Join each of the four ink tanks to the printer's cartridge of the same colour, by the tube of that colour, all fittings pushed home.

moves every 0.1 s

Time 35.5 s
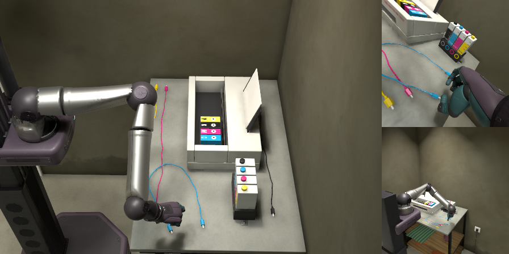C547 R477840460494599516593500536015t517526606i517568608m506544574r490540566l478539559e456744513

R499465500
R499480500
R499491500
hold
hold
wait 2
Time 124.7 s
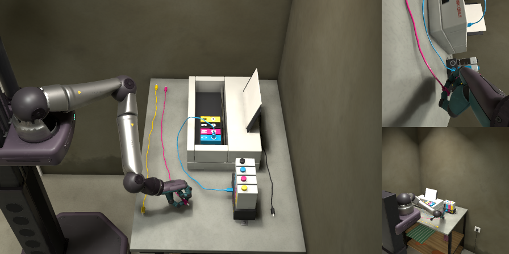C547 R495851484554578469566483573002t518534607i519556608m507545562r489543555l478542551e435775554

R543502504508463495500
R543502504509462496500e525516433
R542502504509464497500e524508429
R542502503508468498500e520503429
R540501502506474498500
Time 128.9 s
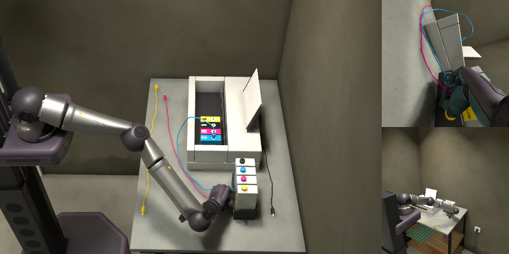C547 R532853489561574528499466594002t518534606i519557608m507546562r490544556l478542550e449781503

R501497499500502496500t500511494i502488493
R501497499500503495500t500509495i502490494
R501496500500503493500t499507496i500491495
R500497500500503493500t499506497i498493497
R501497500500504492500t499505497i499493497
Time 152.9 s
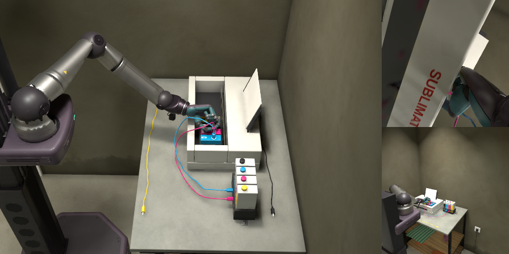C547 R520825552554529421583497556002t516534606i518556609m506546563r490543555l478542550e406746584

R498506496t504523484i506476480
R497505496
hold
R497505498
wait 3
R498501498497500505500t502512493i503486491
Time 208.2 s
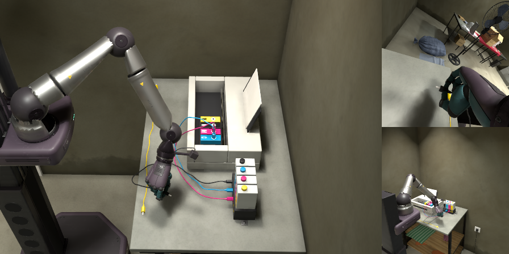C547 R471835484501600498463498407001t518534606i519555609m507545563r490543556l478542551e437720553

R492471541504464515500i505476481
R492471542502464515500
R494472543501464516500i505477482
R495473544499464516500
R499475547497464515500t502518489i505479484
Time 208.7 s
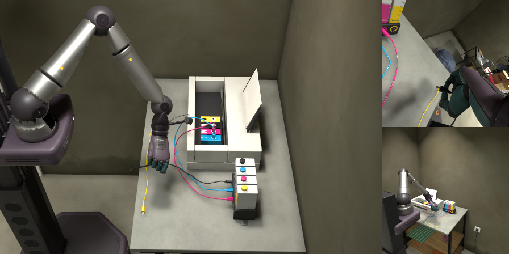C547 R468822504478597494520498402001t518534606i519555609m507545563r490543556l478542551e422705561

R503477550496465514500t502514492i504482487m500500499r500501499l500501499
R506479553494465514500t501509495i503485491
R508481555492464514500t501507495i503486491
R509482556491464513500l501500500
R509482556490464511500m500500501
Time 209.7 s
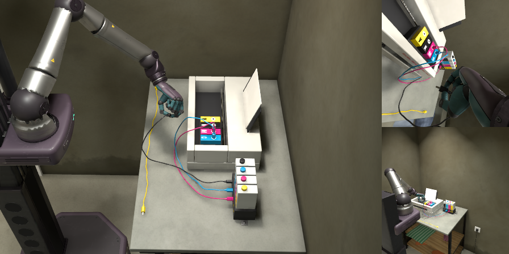C547 R477805552487576436597498478002t518533607i519555609m507545563r490544556l478542550e396701575

R533500544485464501500t501510494i504484489
R542507539485465500500t501512492i504482487l500499501
R549511535485465499500t501515491i504480485
R553514528487467498500t501517490i505479484
R553516519489472497500t502519488i506477481
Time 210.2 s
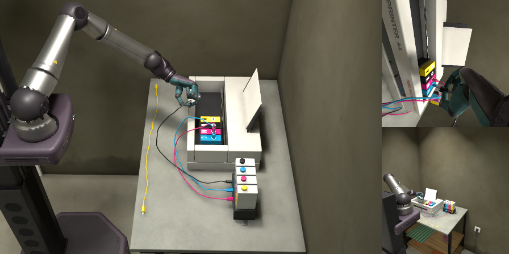C547 R499808568525558423595499531001t517534606i519554609m507545563r490544556l478541551e395715583

R549516508492480498500t502520488e520536505
R543516498496487498500e524530500
R535512491499493499500i506477481e523523497
R523509490e518515496
R513504493e511509497
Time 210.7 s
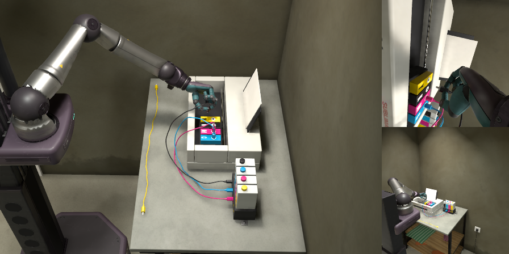C547 R516814568538553425589500545001t517534607i519554609m507545563r490544556l478541551e404727583

Rt503516490i505480485r499500499l500501499
R502500497t502511493i504483488m500501499r499500498
Rt501507496i503486491
Rm500500499
R499499499m500499500r500500501
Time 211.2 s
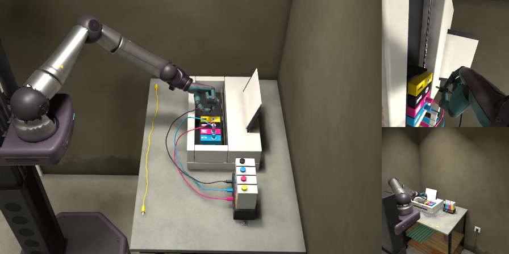C547 R517814568538554425589500546002t518533607i519555609m507546562r489544555l477542550e405728583

hold
hold
R500501496498499498500
R502503492495497495500
R504506486491495492500
R505509482488492489500
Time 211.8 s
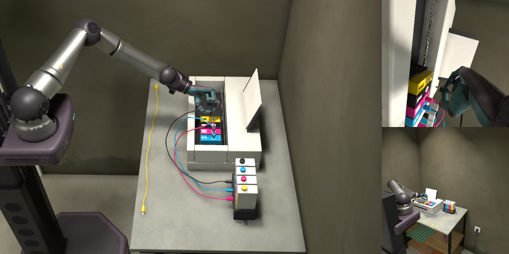C547 R518815565543547423588498548002t518533607i519554609m507545562r490544556l477542550e402734585

R505511482489492489500
R504512486491494491500t500509494i503485490m500500501l501499501
R503509492495496495500t500508495i503486491
R501507496
R500504498
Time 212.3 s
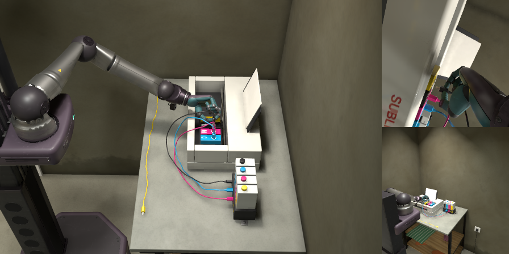C547 R521820560554533423583495556002t517533607i519554609m507545563r490544556l478541551e396753588

R499503499
R498502499
R498502499
R499502500
R500501500
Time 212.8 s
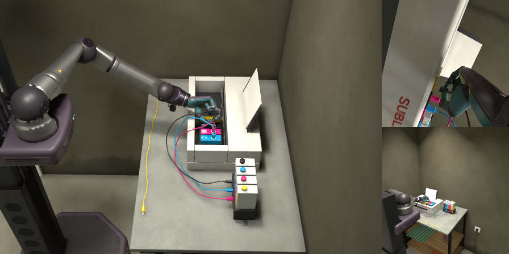C547 R521821560554533423583495556002t517533607i519554609m507545563r490544556l478541551e396755588

R501501498
R500500497
R499500497
R497500498
R498501499
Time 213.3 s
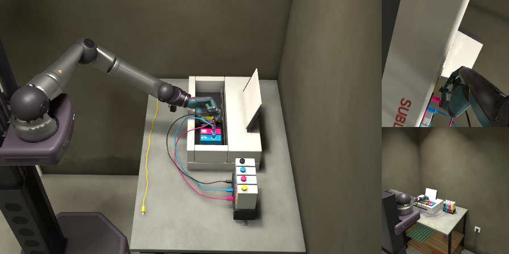C547 R521822560554533423583495556001t517533607i519554609m507545563r490544556l478541551e396755587

hold
Rt500510493i503484489
Rt501513492i504483487
Rt501515491i504481486
Rt501517489i504479484
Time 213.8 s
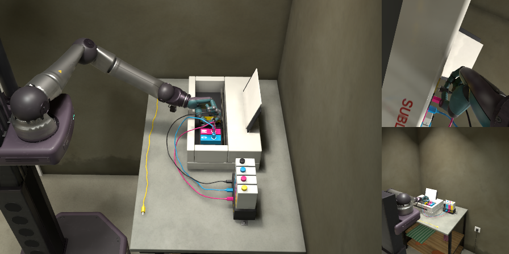C547 R521822560554533423583495556001t518533607i519554608m507545563r490544556l478541551e396755587

Rt502519487i505478482
Rt502521486i505476480
R497501498501501497500t503522486i506476480
R496503498503500495500
R496504497504500494500
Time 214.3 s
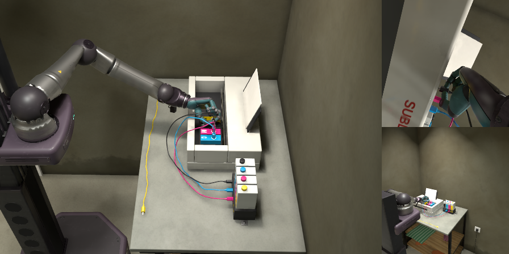C547 R521822560555532423583492556001t517534607i519554608m507545563r490544556l478541551e395757588

R497505497504500495500
R497505497
R496506497
R496507498501500499500
R496508499
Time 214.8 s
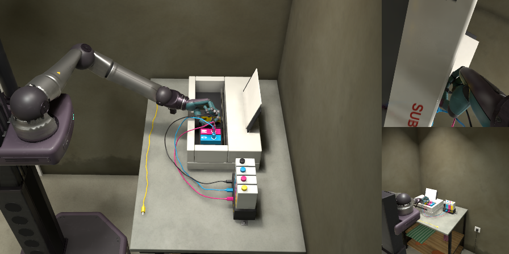C547 R520823560557532424582485555001t517534606i519555608m507545563r490544556l478541551e393762587

R496509500
R497509501
R498510500t504522485i506475481
R499510499
R499510498
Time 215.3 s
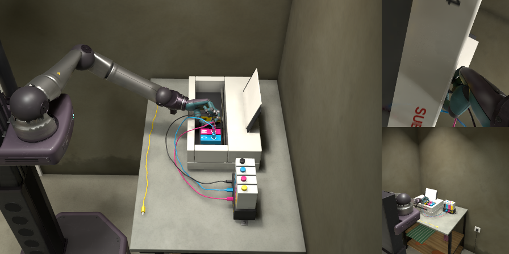C547 R520824560557532424582484555000t515535606i519555609m507545563r490544556l478541551e393763587

R499510496
hold
R497509496
R497508497
R497506498
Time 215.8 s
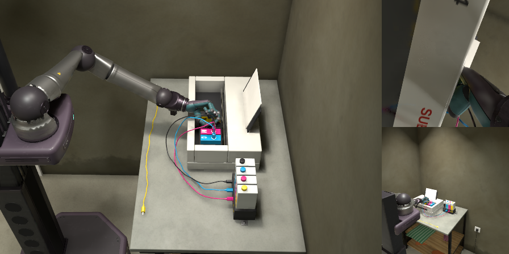C547 R520825560557532424582485555000t515535606i518556609m507545563r490544556l478541551e393764587

R497505499
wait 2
R498501499497500505500t503512494i504484491
R499498499495499508500t500501499i500498499
R500497499495499508500t500498500i500501500
Rt500496499i500503499
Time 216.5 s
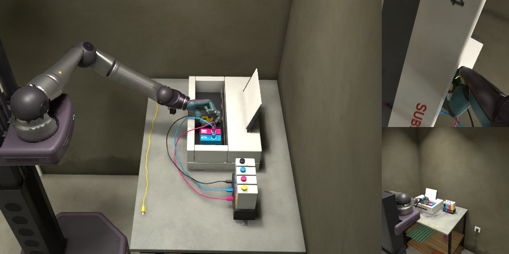C547 R520825560555533423583493556002t516534607i518558610m507545563r490544556l478541551e395759587

R499498498499500501500t500491499i499510498m500499502r500499502l500499501
Rt500489501i499511498m500499506r500498503l500499504
Rt501495501i499508499r500498507l500499503
Rt502501501i500502500m500500506r500499504l501499505
Ri500499500m499500506r500500504l501500503
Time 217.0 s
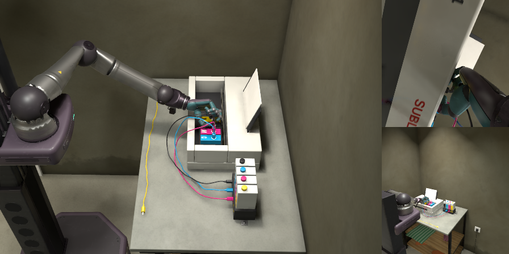C547 R520824560555533423583494556016t517525607i517568608m507544569r490541562l478540555e396758587

Rr500500502l500500503
Ri500499500r500500502l500500502
Rm500500501r500500502
Rl501500501
R499499500r500499501l501500501
R497499502m500500501r500499501
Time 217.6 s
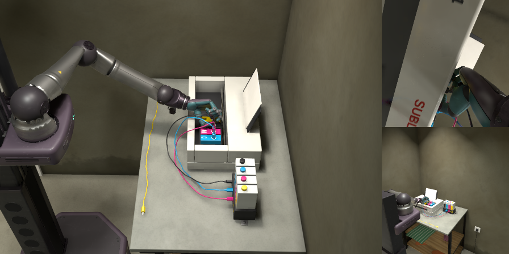C547 R520824560555533423583494556013t518527607i517567608m506544574r490541565l478540558e396758587

R495498505
R491496513l500499501
R488492521
R487484529503500503500
R488476531507500507500
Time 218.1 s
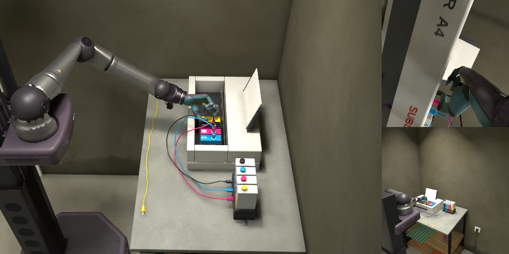C547 R517822567554534423583494556013t518527607i517567608m506543574r490540566l478539560e394752589

R492468528511500511500
R495466522513500514500
R497470514512500512500
R498479508510500509500
R499488503506500505500
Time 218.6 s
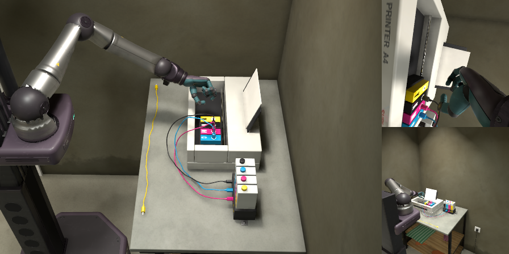C547 R515811577547553430583499556013t518527607i517567608m506543574r490540566l478539560e398726585

R499493500503500503500
R499497499
hold
hold
hold
Re498504502
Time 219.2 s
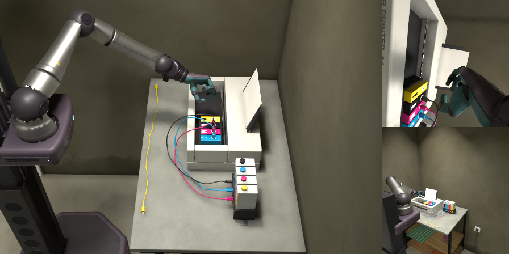C547 R514809577545558432583500556013t518527607i517567608m506543574r490540566l478539560e400723584

Re494509505
Re491513507
Rt500499500i500501500e490513507
R496498497
R492497494501501500500
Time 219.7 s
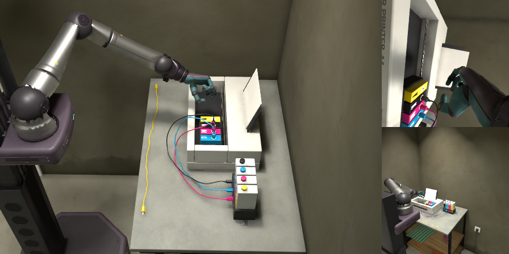C547 R514809577545558432583500556014t518527607i517567608m506543574r490540566l478539560e396727586

R483495486502502501500
R474492476503504502500
R463489468505505503500
R455487461506506503500
R451487457506507503500
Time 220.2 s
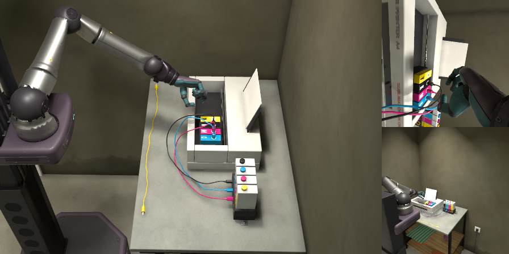C547 R502806567540563433586499551014t518526607i517568608m506544574r490540566l478539560e386720587

R451490455506507504500
R455497453507508504500
R460505451507508503500
R466514448508509503500
R471523446508509503500
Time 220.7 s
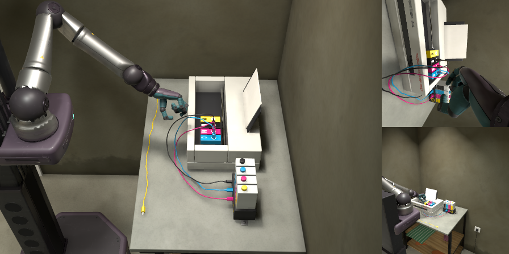C547 R482806546529572437591499541014t518526607i517568608m506544574r490540566l478539560e373717588

R476528443509509503500
R477531443509509502500
R478532443509509502500
R477533443509509502500
R478532443510509502500e530545500
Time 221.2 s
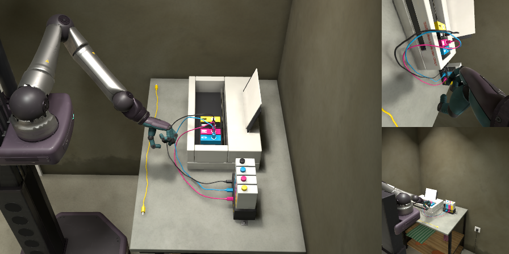C547 R472819524519580443596497529014t518526607i517568608m506544574r490540566l478539560e380734591

R477532442510509502500e536545497
R477532443509509503500e541544491
R477532443509509503500e545546485
R477533443509509502500e550544479
R477533442510509502500e558539472
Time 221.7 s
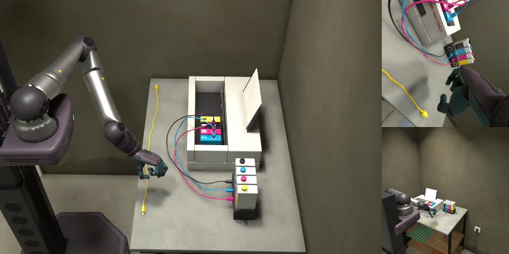C547 R461836496508589455599498513014t518526607i517568608m506544574r490540566l478539560e398755587

R479531446509508502500e555537467
R481527452508508502500e550530465
R484521463506506501500e542518468
R489514475504504501500e533506475
R494508485e521500485
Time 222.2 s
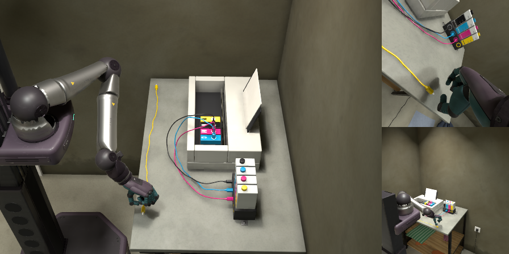C547 R453847478501593464600500503014t518526607i517568608m506544574r490540566l478539560e420767572

R497503493501501500500
hold
R499500499
hold
hold
hold
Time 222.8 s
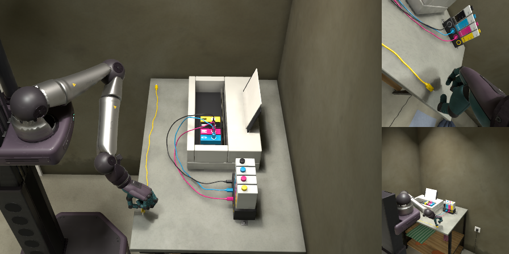C547 R452848475501594465600500501014t518526607i517568608m506544574r490540566l478539560e422767570

Re504496497
Re514484492
Re524472485
Re529464481
Re531460476
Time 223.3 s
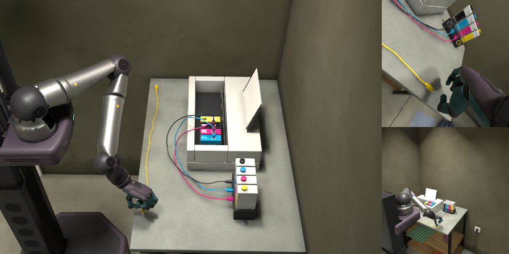C547 R452848475501594465600500501014t518526607i517568608m506544574r490540566l478539560e429759566

Re530460472
R499500500499500500500e523467475
R499503501497500500500e507485494
R499508504492499500500e488505515
R499514509485499500500e465522538
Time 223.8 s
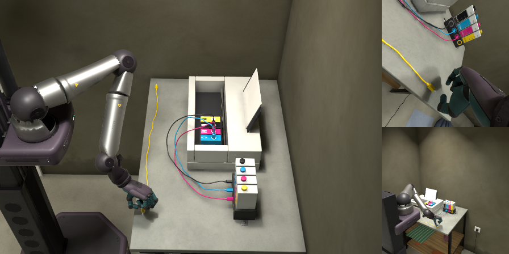C547 R452850476501591459600500502014t518526607i517568608m506544574r490540566l478539560e436748561

R499519512480499500500
R498522512480500500500
R498521509484500499500
R498519505491500499500
R499514502496500500500
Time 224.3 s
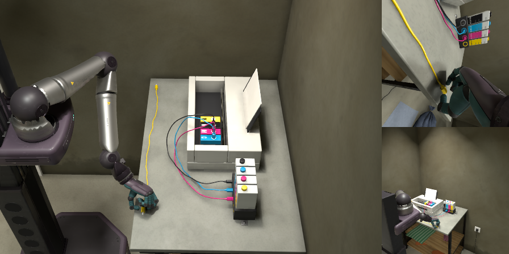C547 R452859480502579439600500502014t518526607i517568608m506544574r490540566l478539560e415763577

R499509500
hold
hold
Rt500504500i500496500
Rt501505500i501495500
hold
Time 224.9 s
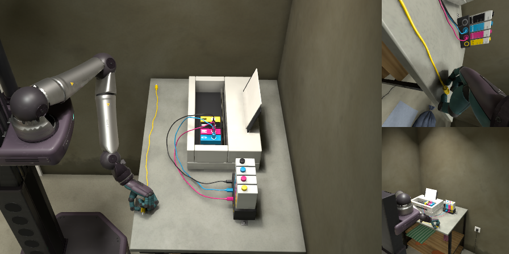C547 R452860479501579439600500502011t517529606i517567608m506543574r490540566l478539560e414765577

Ri501495500
Rt500501500i500495500
Rt500501500
Rt500502500i500495500
Rt500503500
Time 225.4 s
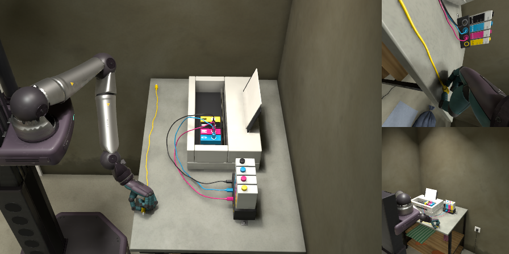C547 R452860480501579439600500502005t517533606i518561607m506543574r490540566l478539560e414765577

Ri500495500
Rt500501500i500500501
Rt501500499i501498499m500500499l501500499
Rt501503498i501496498m500500497r500500497l501501498
Rt501504497i501494497l501500497
R499502500t501504498m500500497r500500497l501500497
Rt501505498m500500497r500500497l501500497
